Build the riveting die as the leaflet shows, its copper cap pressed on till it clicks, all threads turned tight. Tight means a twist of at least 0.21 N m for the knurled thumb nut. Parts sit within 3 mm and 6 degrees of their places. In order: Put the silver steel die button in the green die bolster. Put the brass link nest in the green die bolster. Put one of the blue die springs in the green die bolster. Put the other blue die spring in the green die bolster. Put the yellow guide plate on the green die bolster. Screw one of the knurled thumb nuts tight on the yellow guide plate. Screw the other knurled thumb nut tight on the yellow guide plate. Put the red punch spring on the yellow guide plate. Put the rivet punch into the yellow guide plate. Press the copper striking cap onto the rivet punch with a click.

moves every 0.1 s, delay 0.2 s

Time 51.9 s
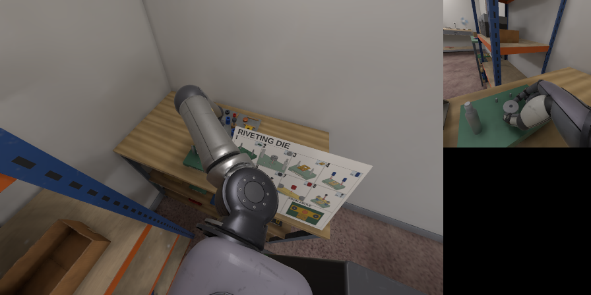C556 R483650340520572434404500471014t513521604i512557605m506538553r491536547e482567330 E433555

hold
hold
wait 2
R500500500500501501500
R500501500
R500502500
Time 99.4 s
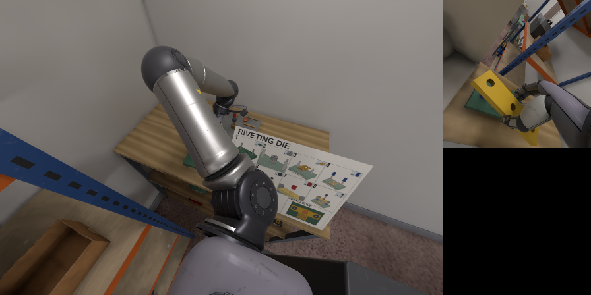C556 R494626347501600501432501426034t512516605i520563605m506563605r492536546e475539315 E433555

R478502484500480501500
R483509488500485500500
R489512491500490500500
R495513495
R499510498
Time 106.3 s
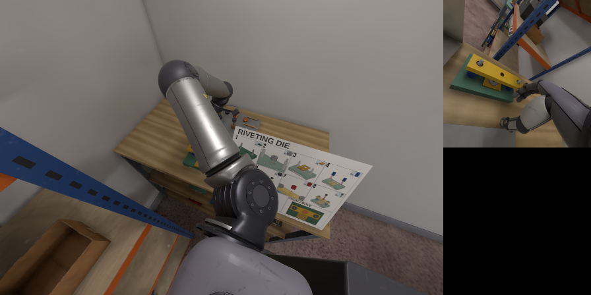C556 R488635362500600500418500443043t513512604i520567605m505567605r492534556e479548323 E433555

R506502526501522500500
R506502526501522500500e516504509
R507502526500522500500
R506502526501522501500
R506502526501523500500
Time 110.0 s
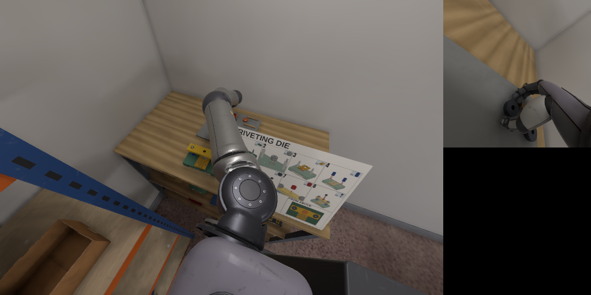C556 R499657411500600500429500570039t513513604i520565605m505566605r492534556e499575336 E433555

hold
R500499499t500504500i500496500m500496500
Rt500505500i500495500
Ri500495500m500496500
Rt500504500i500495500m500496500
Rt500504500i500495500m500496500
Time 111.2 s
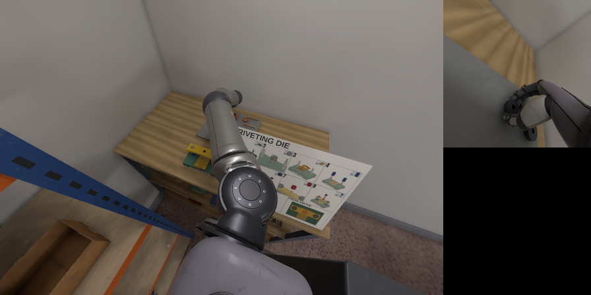C556 R499657411500600500429500570025t513519605i520557606m505557605r492534556e499575336 E433555

hold
R500498499t501513497m500497498r500500497
R499494499i499493498m500496499
R499488498m500495499r500500498
R500481495500497500500t502512497r500500498
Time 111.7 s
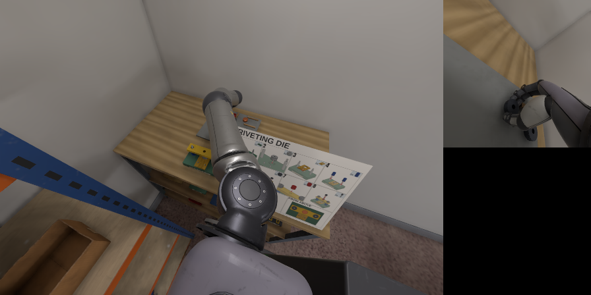C556 R499657411500600500429500570022t512521604i520556605m505556604r492534554e499575336 E433555

R500476490500493500500t502513497i498492498r500500498
R500475484500487500500r500500498
R499477479500482500500t501514496m500495498r500500498
R499481476500479500500t501516496i499490498m500494498r500500498
R499484475500477500500t502517495r500501498e501484498
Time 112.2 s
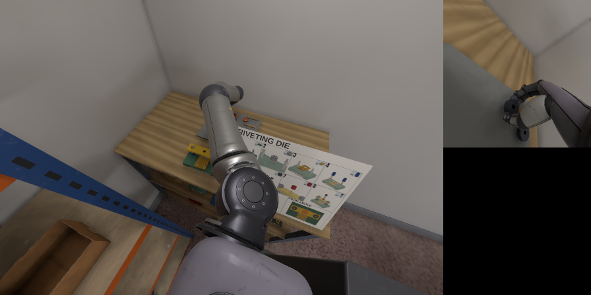C556 R499649409500600500424500564022t513521604i520556605m505556605r492534551e497569335 E433555

R499487474500477500500i499490497
R500488474500477500500r500501499
R499490474499478500500
R499491475499478500500
R499491475499477500500r500501499
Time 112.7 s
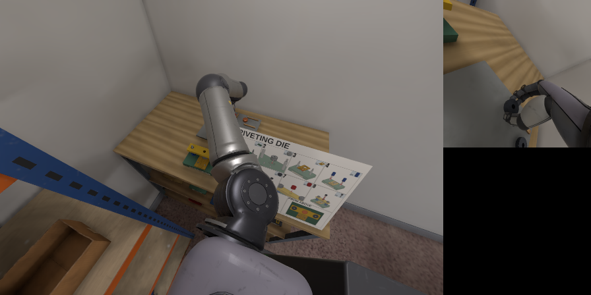C556 R499643398500600501406500535021t512522604i520556605m505556605r492535548e496561334 E433555

R499491475500477500500
R500492474500478500500
R499492474500478500500
R499492474500478500500
R499491475499477500500
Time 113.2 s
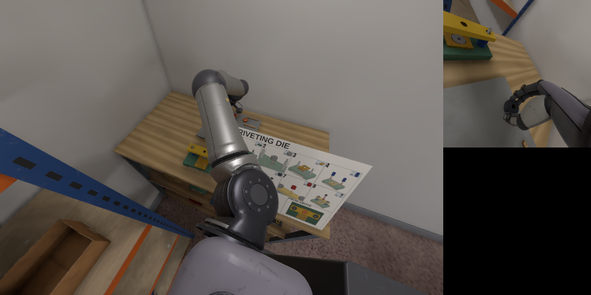C556 R499639386500600501400500497021t512522604i520556605m505556605r492536547e493557332 E433555

R499491475499477500500
R499492475499477500500
R499492474500478500500e492492495
R499492474500478500500
R499492474500478500500
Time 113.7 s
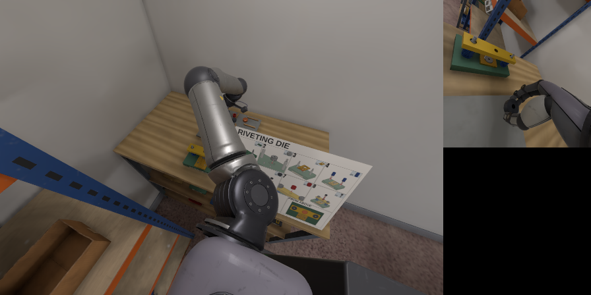C556 R498636376500600500406500466021t512522604i520556605m505556605r492536547e490555331 E433555

R499491475500477500500
R499492475500477500500
R499492475500478500500
R500492474499478500500
R500491474499478499500
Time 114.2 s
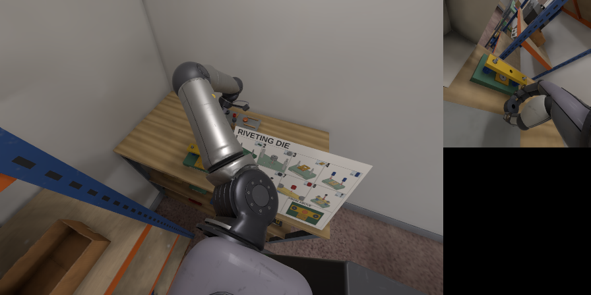C556 R498633365500600501423500436021t512522604i520556605m505556605r492536547e484551327 E433555

R500492475500477499500
R499492475500477500500
R499492475500478500500
R499492474500478500500
R499493474500478500500
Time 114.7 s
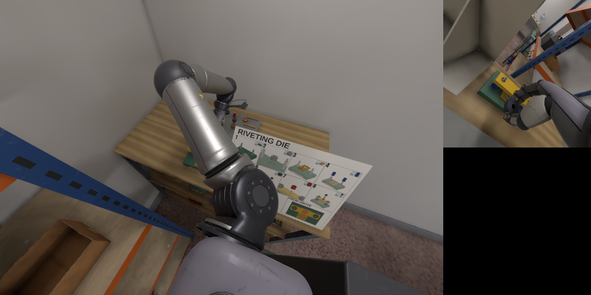C556 R498630354500600501450501413021t512522604i520556605m505556605r492536547e477547321 E433555

R499494474499477500500
R499495475499477499500e486490481
R500496475500478499500
R500499476500478500500
R500503476500479500500
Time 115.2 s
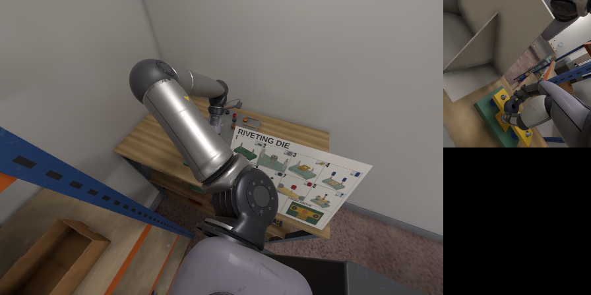C556 R498627343500600500483500401021t512522604i520556605m505556605r492536547e469543313 E433555

R499508480500483500500
R499512485500488500500
R500513492500493500500
R500513496
R500510498
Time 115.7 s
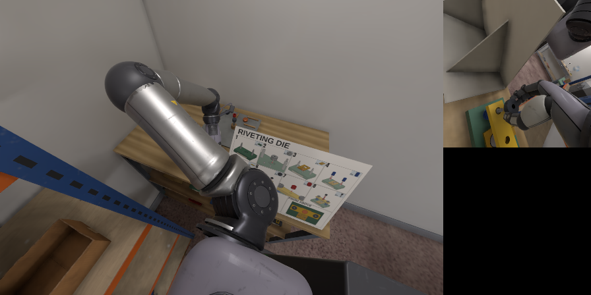C556 R497630334499600501513501401021t512522604i520556605m505556605r492536547e463542305 E433555

R500506499
R500503499
hold
hold
hold
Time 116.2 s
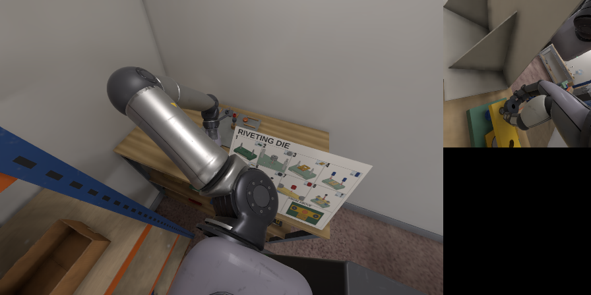C556 R497634333499600500515500401021t512522604i520556605m505556605r492536547e463543306 E433555

hold
R499501499498500499500
R498503500497500497500
R498504500
R499504500t503516496i498489497m500493497
R500504499
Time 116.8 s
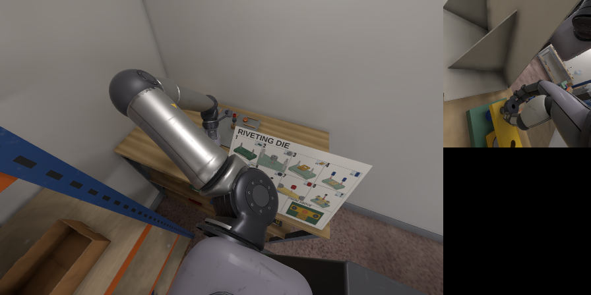C556 R497635334501600498515498401021t512522604i520556605m505556605r492536547e463545307 E433555

R500504499
R500503499
R500503499
R500503499
hold
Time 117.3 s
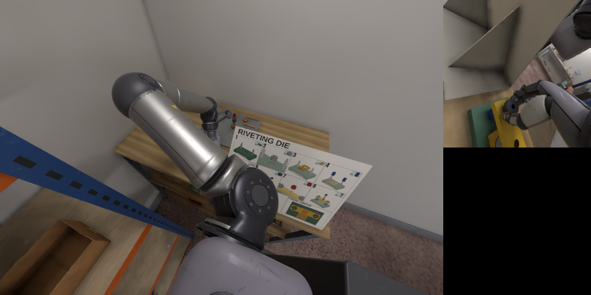C556 R497637334502600498515497401021t514521604i520556605m505555604r492536547e462547308 E433555

R500501499
hold
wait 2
R500500499500514500500
R500500499500527500500t501516495m500494498
R500500499501537499500
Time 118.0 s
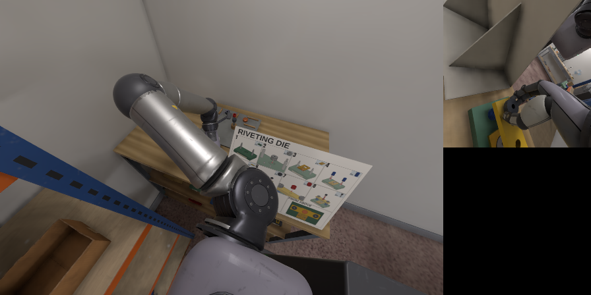C556 R497638334502600498515498401021t514522604i520556605m505555604r492536547e462547308 E433555

R500500499501537499500
R500500499501526499500
R500500499500513500500
hold
hold
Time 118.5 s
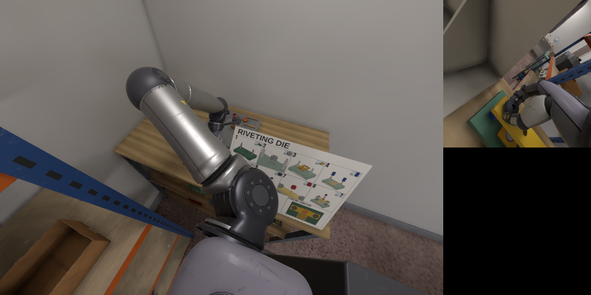C556 R497638334502600498469499405021t512522604i520556605m505556605r492536547e467547313 E433555

R500500498501500501500t502512497i499493498m500496499
R500499497502500502500t501504499i500497499m500498499
R499499496499500502500t500499500i500501500m500501500
R499499496496500501500t500498500i500503500m500502500
R498499494493500501500t500498500i500504500m500504500
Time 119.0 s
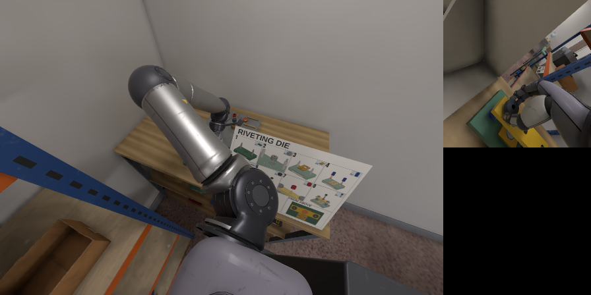C556 R497638334501600499466499406022t512521604i520556605m505556605r492536547e468546313 E433555

R498499493491500501500t500498500i500505500m500505500
R497498492491500501500t501492500i500511500m500511501r500499504
R498497491491500500500t501494500
R502497489491500500500t502496500r500500505
R507498488491500501500r500499505
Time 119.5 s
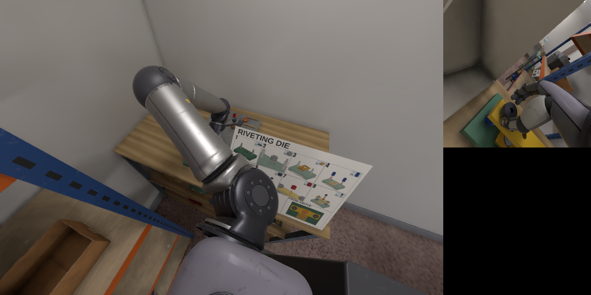C556 R496637331499599489466489407038t511511605i520562605m505561605r492536548e469547315 E433555

R508499485t502504500
R504499483t503507500r500499503
R498499482t502510500
R491499483t501511500
R486499488t499511500
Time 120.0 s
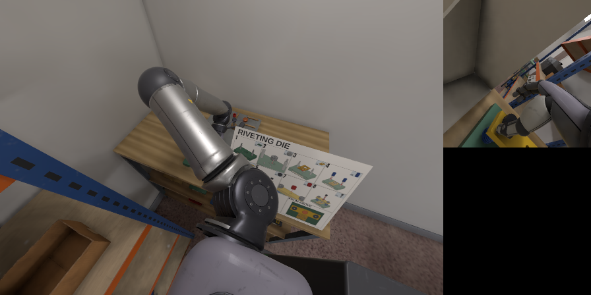C556 R498637326498598479466479408054t513501604i520569605m505568605r492534555e470549316 E433555

R483500495t496510500
R482500502
R484500508500499500500t493502500
R489500513
R496500515t496497500
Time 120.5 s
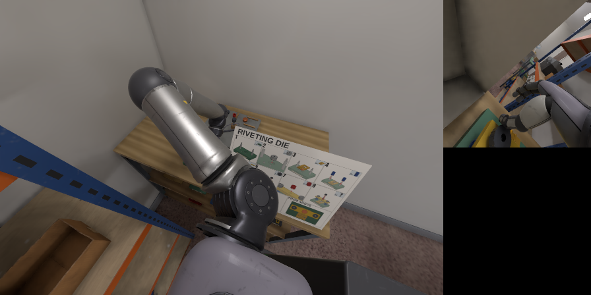C556 R493637323498598478466479408040t517516604i520569605m505568605r492534555e467547314 E433555

R503500515t497494500
R509500513t500494500
R514500508t502492501
R517500503t504492501
R517500497t506493501
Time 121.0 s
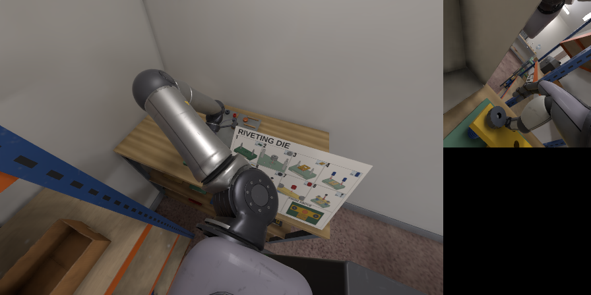C556 R492637329499598478467479408040t508515604i520569605m505568605r492534555e469549316 E433555

R517500490t510495501
R512499484t511499501
R506499481t511504500
R498499481t508508500
R492499483t504510500
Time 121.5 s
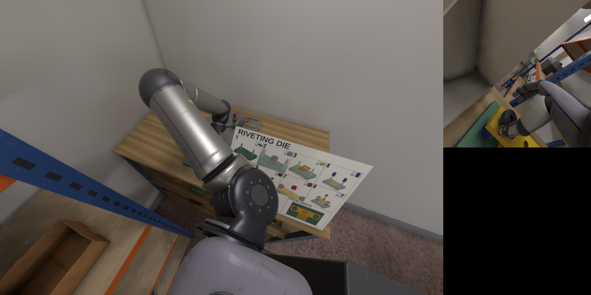C556 R498637328499598478467479408055t510500604i520569605m505568605r492534555e470549317 E433555

R487499489t500508500
R484500495t498507500e497495494
R484500502t496504500
R485500508t495501500
R490500513t493498500
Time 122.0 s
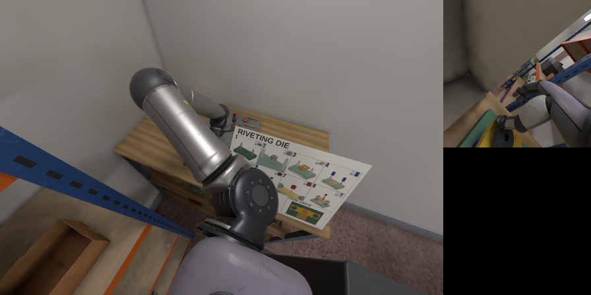C556 R494637323499598478466479408043t521513604i520569605m505568605r492534555e467547314 E433555

R495500516t491495501
R502501517t490492501
R509501515t492489501
R515501510t496488500
R517500504t500488500
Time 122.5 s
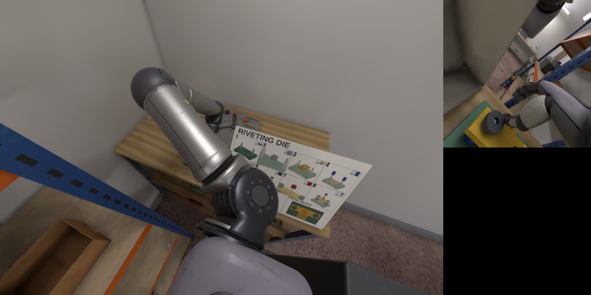C556 R491637328499598478467479408038t510517604i520569605m505568605r492534555e469548316 E433555

R517500496t504491500
R516499490t507494500
R512499485t509499501
R506499482t511503501
R499499481t509507501
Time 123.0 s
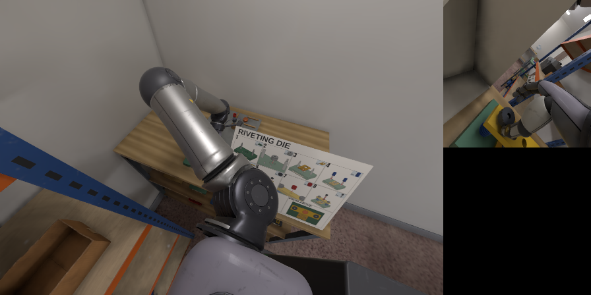C556 R497637329498598478467479408054t504502603i520569605m505568605r492534555e471549317 E433555

R492499483t505510500
R487499488t501512500
R484500494t498512500
R483500501t496510500
R484500508t494505500
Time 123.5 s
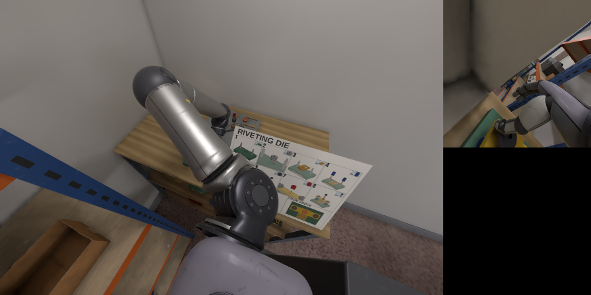C556 R496637323499598478466479408051t520505604i520569605m505568605r492534555e468547315 E433555

R489500513t493501500
R495501516t491497500
R502501516t492494501
R508501514t494491501
R514500510t497488501
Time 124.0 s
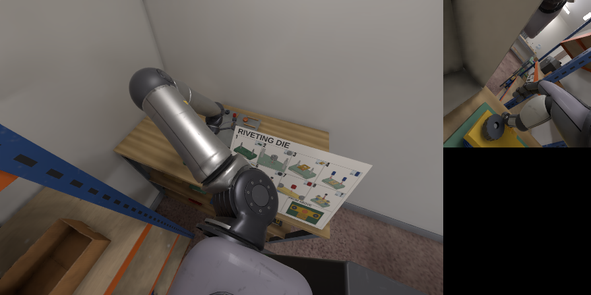C556 R491637326499598478466479408036t515519604i520569605m505568605r492534555e468548315 E433555

R517500504t500488500
R518500497t503489500
R516499491t507493501
R512499485t510497501
R507499482t512502501
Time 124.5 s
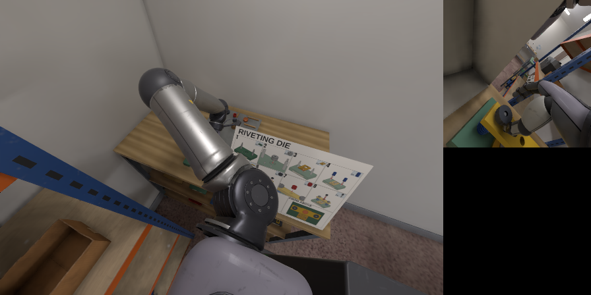C556 R495637330498598478467479408049t503507603i520569605m505568605r492534555e471549317 E433555

R500500481t511507501
R493499482t506511501
R487499488t502511500
R483499494t498512500
R483500502t497509500
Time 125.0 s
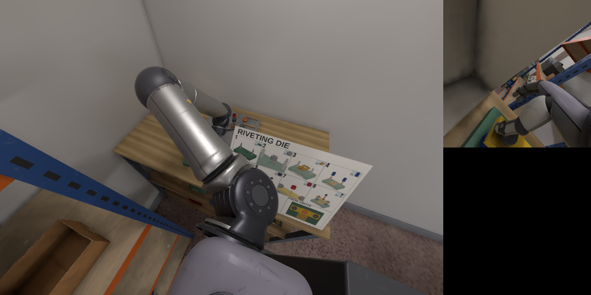C556 R497637324499598479467479408054t518501604i520569605m505568605r492534555e469548315 E433555

R484500507t495506500
R489500513t493501500
R495500516t492497500
R502501516t491494500
R509501514t493491500
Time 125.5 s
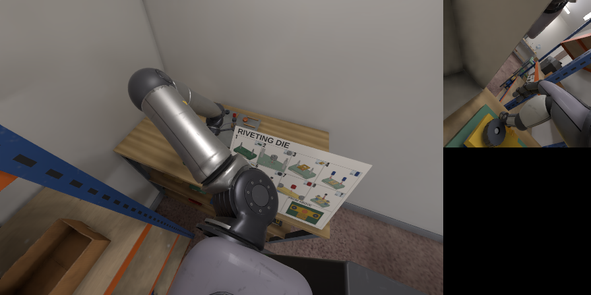C556 R491637325499598478466479408038t519518604i520569605m505568605r492534555e467548314 E433555

R514501510t496488501
R517500504t499487501
R518500497t503488501
R517499491t507492501
R512499485t510497501
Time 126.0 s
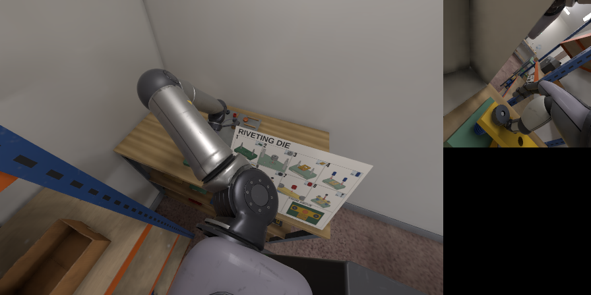C556 R494637330498598478467479408044t504512604i520569605m505568605r492534555e470550317 E433555

R507499482t512502501
R499500481t511507501
R492500483t507511500
R487499488t502512500
R485499493t498512500
